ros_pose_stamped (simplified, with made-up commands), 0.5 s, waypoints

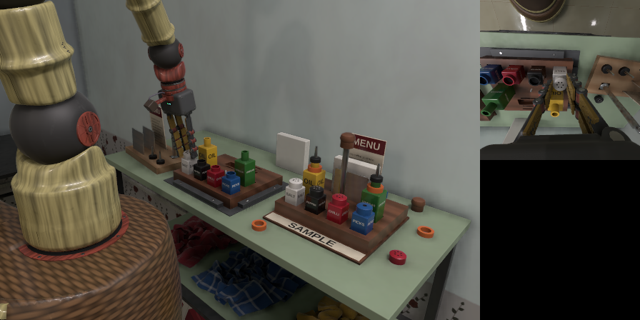R 465 108 100, 20 -3 -98, 14 99 0, 30. Base. Camera -282 -546 460, 78 50 -37, 54 -84 1
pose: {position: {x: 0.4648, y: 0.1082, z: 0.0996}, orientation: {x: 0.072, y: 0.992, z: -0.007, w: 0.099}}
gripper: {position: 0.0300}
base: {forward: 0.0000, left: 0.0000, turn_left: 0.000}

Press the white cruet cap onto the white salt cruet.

pose: {position: {x: 0.4637, y: 0.1088, z: 0.1002}, orientation: {x: 0.072, y: 0.993, z: -0.008, w: 0.098}}
gripper: {position: 0.0206}
